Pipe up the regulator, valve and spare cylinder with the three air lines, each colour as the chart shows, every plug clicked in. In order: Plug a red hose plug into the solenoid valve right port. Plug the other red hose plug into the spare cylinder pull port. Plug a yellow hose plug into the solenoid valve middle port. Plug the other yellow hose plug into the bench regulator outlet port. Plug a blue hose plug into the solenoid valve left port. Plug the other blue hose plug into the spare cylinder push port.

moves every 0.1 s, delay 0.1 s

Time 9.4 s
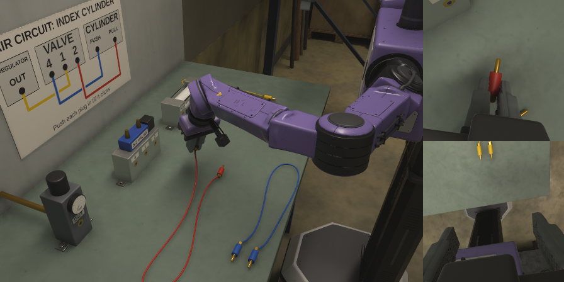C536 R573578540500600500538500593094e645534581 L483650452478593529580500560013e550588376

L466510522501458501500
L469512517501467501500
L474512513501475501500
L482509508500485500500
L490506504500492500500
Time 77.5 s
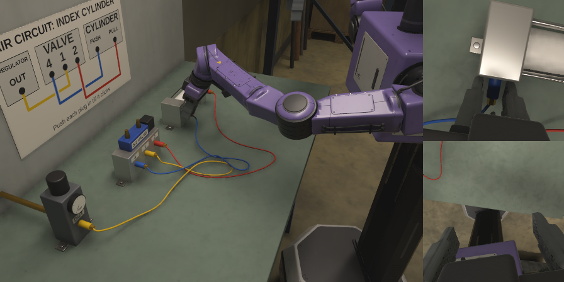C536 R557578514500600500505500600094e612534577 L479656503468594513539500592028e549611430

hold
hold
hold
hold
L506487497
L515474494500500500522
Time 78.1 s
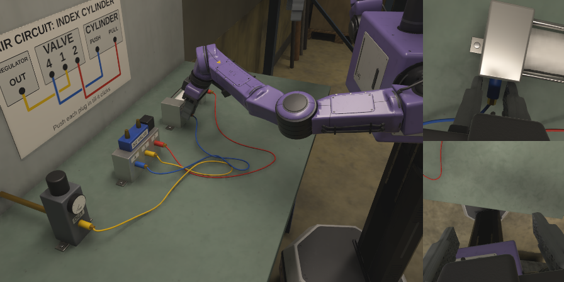C536 R557578515500600500505500600094e612534577 L479656503468594513539500592028e549611431

L530460488e495493470
L543454483e496492460
L549454480e497490458
L548458480e498488463
L539468483e499488472
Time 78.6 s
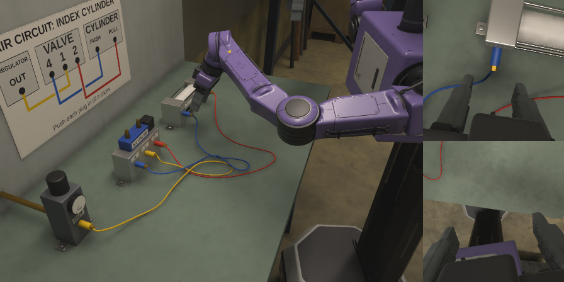C536 R557578515500600500505500600094e612534578 L489642499468594514539500592050e547609420

L529477488e500491480
L517487493
L509494497
hold
hold
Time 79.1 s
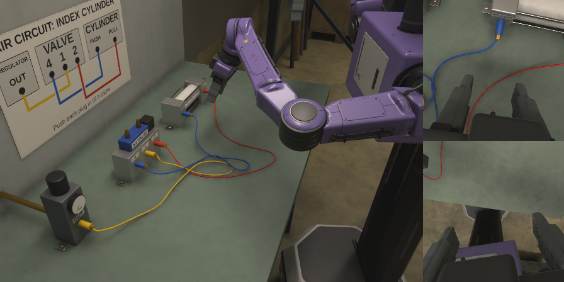C536 R557578515500600500505500600094e612535577 L500633494468594514539500592050e547606412

hold
hold
hold
hold
hold
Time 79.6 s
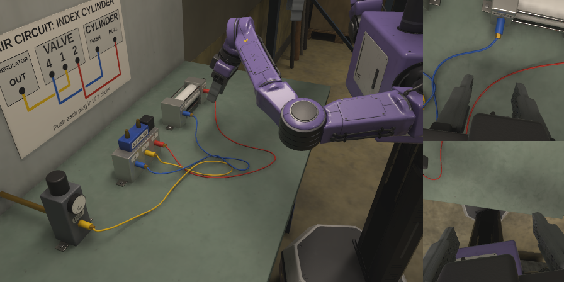C536 R557578515500600500505500600094e612534577 L501633494468594513539500592050e547605412

hold
hold
hold
hold
hold
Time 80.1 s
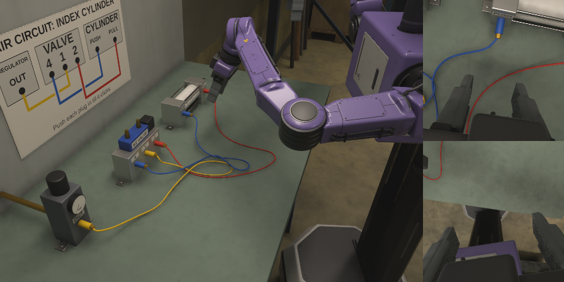C536 R557578515500600500505500600094e612534577 L501633494468594513539500592050e547605412

done
